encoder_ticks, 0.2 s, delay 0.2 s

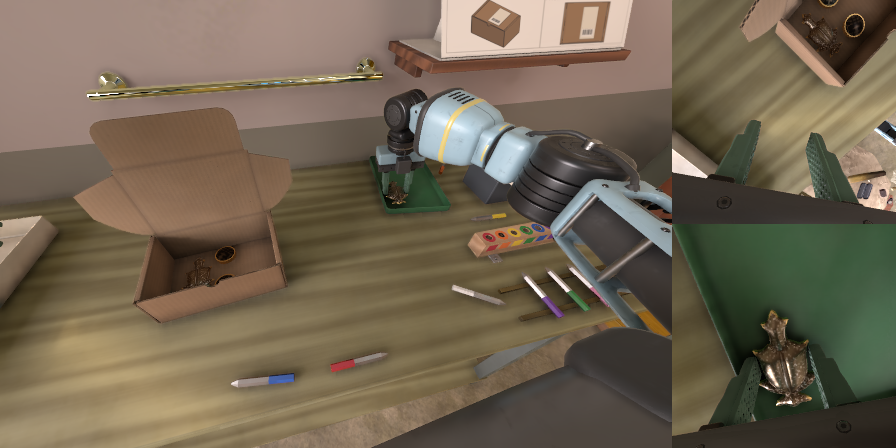R joints 120 29 -86 46 82 -91 31, 688 -337 23, -1 -8 -100, -24 -97 8, 47. L joints 141 56 -88 90 108 -100 -21, 540 330 213, 0 -17 -98, -86 -51 9, 45. Torso joints 290. Base. Head -17 46. Camera 226 -24 431, 67 -20 -72, -29 -96 0
3408,2374,1072,2574,2977,1018,2405,47,3655,2687,1052,3073,3276,905,1805,45,290,0,0,2048,1854,2570

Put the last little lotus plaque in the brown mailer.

3435,2330,1035,2558,2931,966,2429,26,3655,2687,1052,3073,3276,905,1805,45,290,0,0,2048,1854,2570
